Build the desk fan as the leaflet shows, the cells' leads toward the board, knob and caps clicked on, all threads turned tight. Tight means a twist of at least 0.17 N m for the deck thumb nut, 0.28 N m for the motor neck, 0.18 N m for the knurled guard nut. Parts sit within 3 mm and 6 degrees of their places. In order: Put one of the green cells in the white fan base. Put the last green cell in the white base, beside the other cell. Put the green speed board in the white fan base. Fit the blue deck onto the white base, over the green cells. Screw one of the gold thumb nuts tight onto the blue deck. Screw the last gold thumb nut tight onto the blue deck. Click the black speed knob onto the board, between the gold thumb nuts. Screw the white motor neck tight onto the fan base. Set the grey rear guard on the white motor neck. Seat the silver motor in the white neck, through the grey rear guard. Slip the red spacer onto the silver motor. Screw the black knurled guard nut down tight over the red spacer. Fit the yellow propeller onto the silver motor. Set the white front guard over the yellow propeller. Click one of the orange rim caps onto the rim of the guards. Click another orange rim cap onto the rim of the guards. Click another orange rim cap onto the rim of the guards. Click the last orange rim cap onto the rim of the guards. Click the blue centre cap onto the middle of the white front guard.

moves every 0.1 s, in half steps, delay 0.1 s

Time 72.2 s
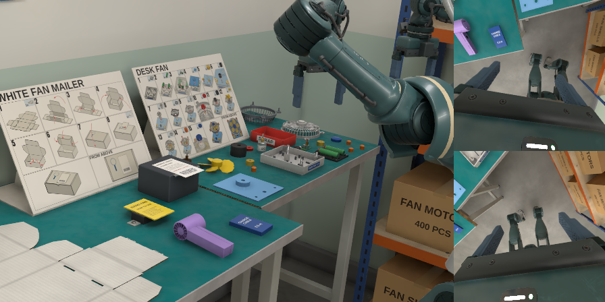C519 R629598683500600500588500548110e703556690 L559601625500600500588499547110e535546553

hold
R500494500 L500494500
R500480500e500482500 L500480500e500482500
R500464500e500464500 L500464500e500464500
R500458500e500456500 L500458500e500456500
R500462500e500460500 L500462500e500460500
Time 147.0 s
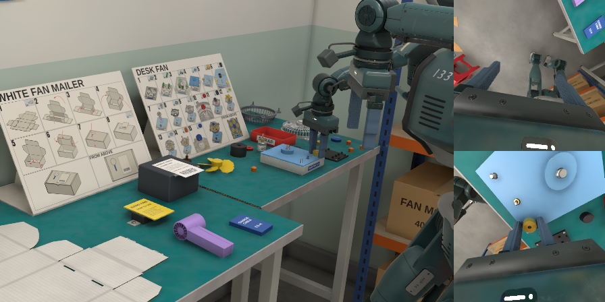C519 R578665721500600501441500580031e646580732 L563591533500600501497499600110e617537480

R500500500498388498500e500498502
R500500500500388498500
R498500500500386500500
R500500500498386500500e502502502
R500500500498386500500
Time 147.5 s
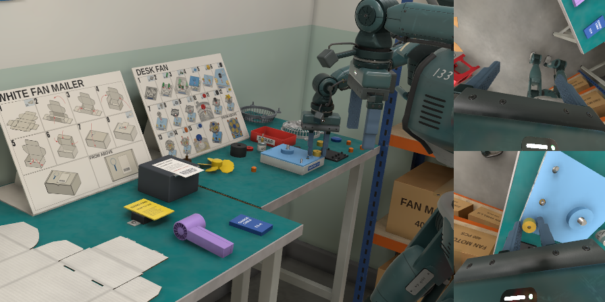C519 R578665721500600501400501491031e646579732 L563591533500600500497499600110e617537480

R500500500500386500500
R500500500500386500500
R500500500500386498500e502500502
R500500500500388498500
R500500500498388500500
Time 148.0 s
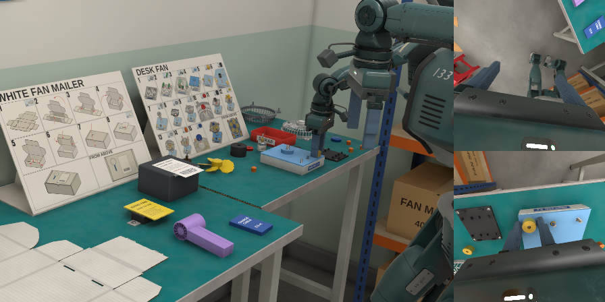C519 R578665721500600501461501408031e646579732 L563591533500600501497499600110e617537480

R500500500498388498500
R500500500500386498500e502500502
R500500500500386500500
R500500502498388500500
R500500500498388498500
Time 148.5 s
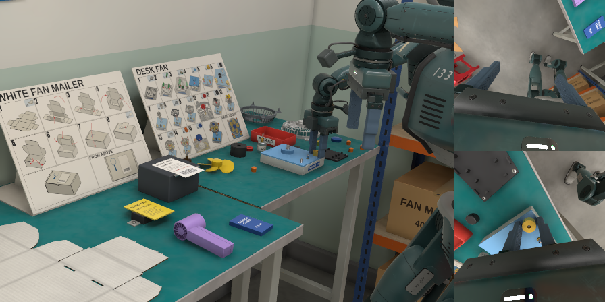C519 R578665721500600501570500428031e645578732 L563591533500600500497499600110e617536480

R498500500500386498500e496502501
R500500500500386500500
R500500500498386500500
R502500500498388498500
R500500500500414498469e498504500
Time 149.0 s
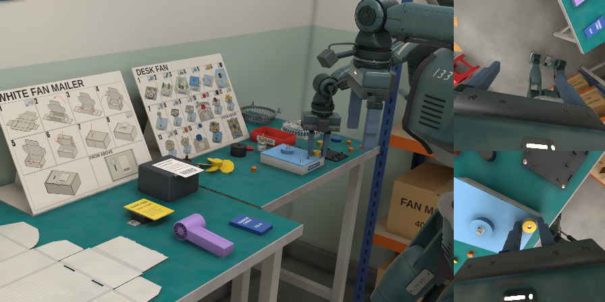C519 R578665721500600500599500517031e645577732 L563591533500600501497499600110e617537480

R500500500500458500500
hold
hold
hold
hold
R500500500500524500500
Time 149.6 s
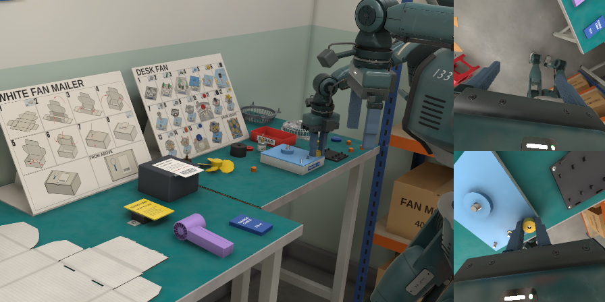C519 R578665721500600500584500554022e645578732 L563591533500600501497499600110e617537480

R500500500500566500500
R500500500502596500500
R500500500502604500500
R500500500502604500500e504506501
R500500500502604500500
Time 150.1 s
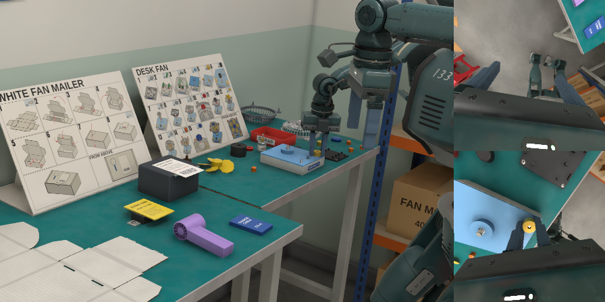C519 R578665721500600500600500494022e645577732 L563591533500600500497500600110e617537480

R500500500502604502500
R500500500502606502500
R500500500502606500500e504506501
R500500500502604500500
R500500500502604500500
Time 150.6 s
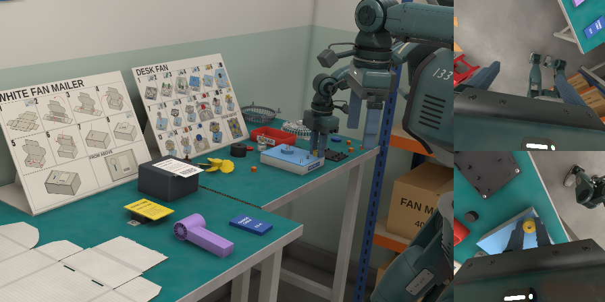C519 R578665721500600500549500413022e646578732 L563591533500600501497499600110e617536480

R500500500502604500500
R500500500504606499500e502506502
R500500500504606499500
R500500500502604500500
R500500500504604499500
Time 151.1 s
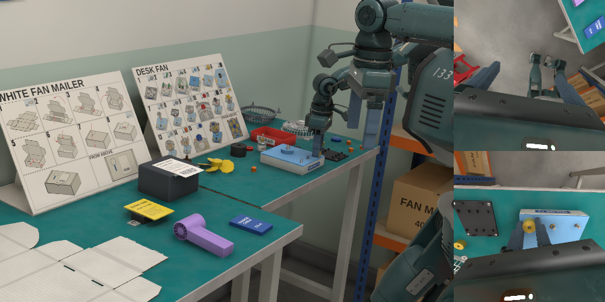C519 R578665721500600499445500416022e646579732 L563591533500600500497500600110e617536480

R500500500504604499500e500508502
R500502500502606500500
R500502500502590500500
R500502500502560500500
R500502500502540500500
